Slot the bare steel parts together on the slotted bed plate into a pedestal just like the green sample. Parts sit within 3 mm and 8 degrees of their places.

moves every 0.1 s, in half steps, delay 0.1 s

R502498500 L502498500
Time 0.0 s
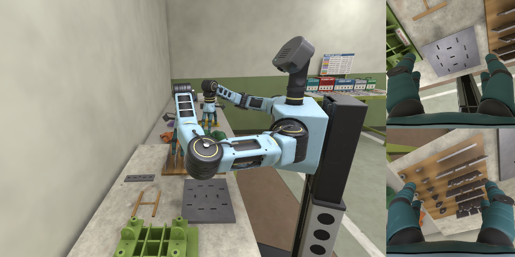C520 R521590508500600500463500407112t519434631i519566631m481566631r481434631e578567548 L489584429500600500537500593112t519566631i519434631m481434631r481566631e506561362

R502496500 L502496500
R502488500e498490498 L502488500e500490502
R502478498e498480500 L502478498e498478500
R504466498e498466498 L502466498e500466502
R504454498e498454500 L504454498e498454500
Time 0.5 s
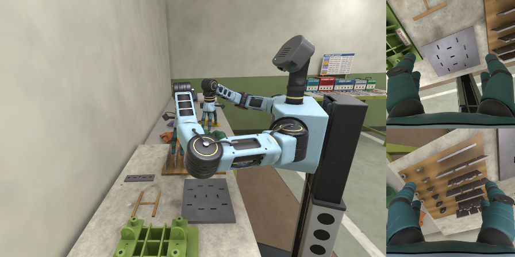C520 R521589508500600500463500407112t519434631i519566631m481566631r481434631e578566548 L489583429500600500537500593112t519566631i519434631m481434631r481566631e506560362

R504440500e498446498 L504440500e498448504
R502432500e496440498 L504432500e498440506
R502438500e496444498 L502438500e498444504
R502446500e498448498 L502446500e498448504
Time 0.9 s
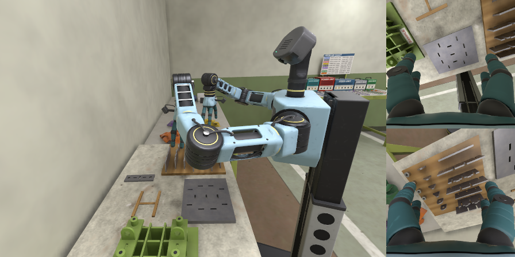C520 R521581508500600500463500407112t519434631i519566631m481566631r481434631e578558548 L489574429500600500537500593112t519566631i519434631m481434631r481566631e506552362

R502446500e498446498 L502446500e500448502
R502446498e498446498 L502446500e500446502
R502446498e498446498 L504446500e500448502
R502444498e498446498 L504444498e500446502
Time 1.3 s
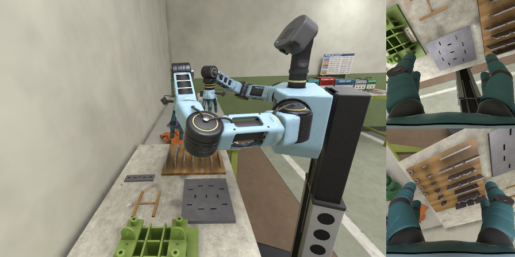C520 R521572508500600500463500407112t519434631i519566631m481566631r481434631e577549548 L489565429500600500537500593112t519566631i519434631m481434631r481566631e506544362

R502442500e498444498 L504442498e500444502
R502442500e500444500 L502442500e500442500
R504442500e500444500 L502442500e498442504
R504440500e500442500 L502440500e500442502
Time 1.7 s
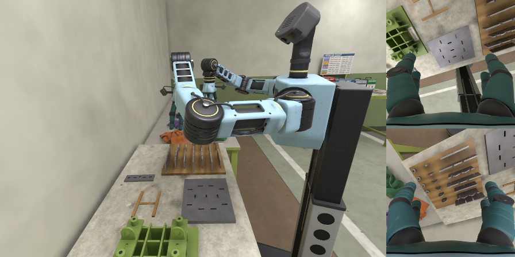C520 R521563508500600500463500407112t519434631i519566631m481566631r481434631e577541548 L489556429500600500537500593112t519566631i519434631m481434631r481566631e506535362

R504446500e498446500 L502446500e498448502
R502448500e498450498 L502448500e500452502
R502448498e498450498 L502448498e500450502
R502448498e498450498 L502448498e500450502
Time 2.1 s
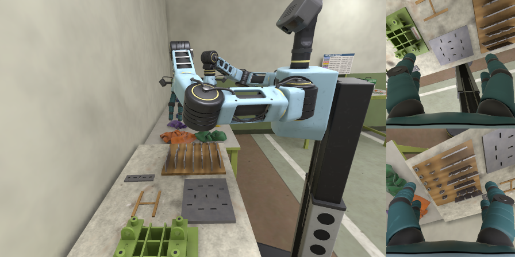C520 R521554508500600500463500407112t519434631i519566631m481566631r481434631e577532548 L489548429500600500537500593112t519566631i519434631m481434631r481566631e506526362

R502452498e498452498 L504450498e500452502
R504452500e498452498 L504450500e500452502
R504452500e498452498 L504450500e500452502
R504452500e498452500 L502452500e498452502
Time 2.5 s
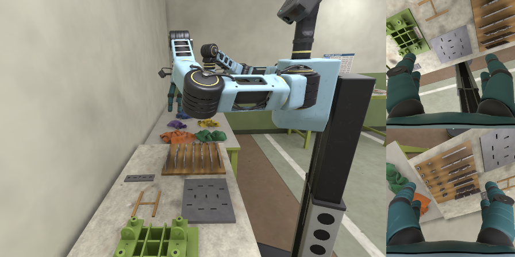C520 R521546508500600500463500407112t519434631i519566631m481566631r481434631e577524548 L489540429500600500537500593112t519566631i519434631m481434631r481566631e506518362

R502454500e498454498 L502454500e500456502
R502456500e498456498 L502456500e500458502
R502458500e498460498 L504458500e498460504
R502458498e500456500 L504460498e498458500
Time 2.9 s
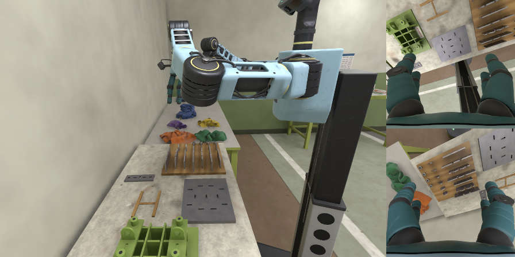C520 R521539508500600500463500407112t519434631i519566631m481566631r481434631e577517548 L489533429500600500537500593112t519566631i519434631m481434631r481566631e506511362

R502462498e502458500 L504464498e502456498
R504472498e500464500 L502472498
Re500478500
hold
